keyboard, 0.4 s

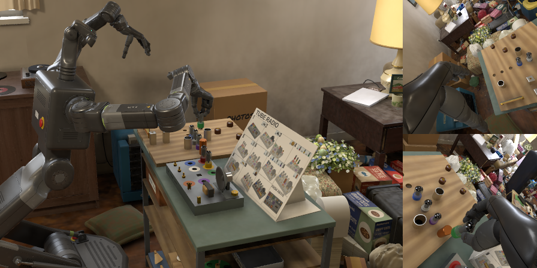R 2 793 2081, 1 100 1, 73 -1 69, 17, tips 15 31 124, 25 63 126, 6 64 125, -11 43 56, -22 42 51. L -290 602 2331, 0 100 0, -88 0 -47, 96, tips 15 12 123, 21 -106 124, 4 -106 125, -13 -107 122, -28 -104 102. Base. Camera 1006, 0 39 92, 100 -1 0

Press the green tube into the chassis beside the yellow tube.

R> d24 r1 s95 e11 x15
